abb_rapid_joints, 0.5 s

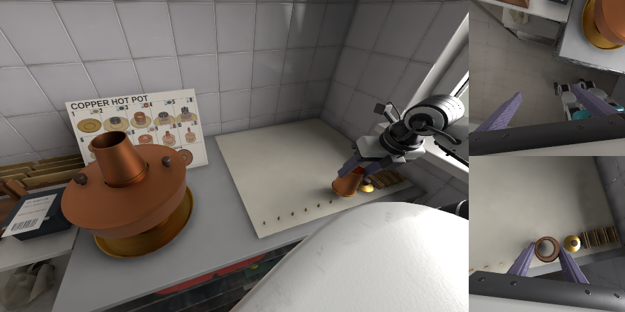R joints 110 137 -97 129 -108 88 -148, 204 -587 969, 26 -23 -94, -65 -76 0, 57. L joints -12 125 35 121 -52 87 -135, 331 290 1129, 0 0 -100, 0 -100 0, 128. Torso joints 388. Base. Head -40 40. Camera 136 -54 1367, 59 -49 -64, -64 -77 0
T_ROB_R: MoveAbsJ [110.4,136.7,-96.6,128.9,-107.9,88.1,-148.2], vmax, fine, tool0;
T_ROB_R: g_MoveTo 57.1;
T_ROB_L: MoveAbsJ [-12.5,124.7,34.5,121.1,-51.7,87.1,-135.4], vmax, fine, tool0;
T_ROB_L: g_MoveTo 128.0;
Set_torso [388.0];
Set_base [0.0,0.0,0.0];
Set_head [-39.5,39.9];

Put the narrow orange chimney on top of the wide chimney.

T_ROB_R: MoveAbsJ [108.7,120.3,-84.0,137.2,-97.1,100.1,-128.4], vmax, fine, tool0;
T_ROB_R: g_MoveTo 47.6;
